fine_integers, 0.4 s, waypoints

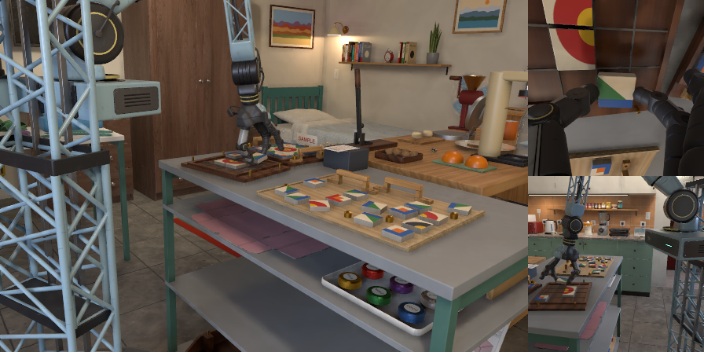R 588 -153 64, 21 -4 -98, 96 -18 21, 45, tips 0 -35 176, 30 96 176, 0 33 178, -30 94 176. Camera -655 -899 373, 84 48 -26, 50 -86 3
58815,-15277,6418,22865,18977,2064,4508,0,-3511,17569,3034,9586,17574,0,3327,17763,-3034,9414,17628

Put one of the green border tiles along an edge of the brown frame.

58801,-15558,5651,22732,19031,2235,3043,0,-2660,17375,3034,9558,17585,0,2204,17496,-3034,9479,17629
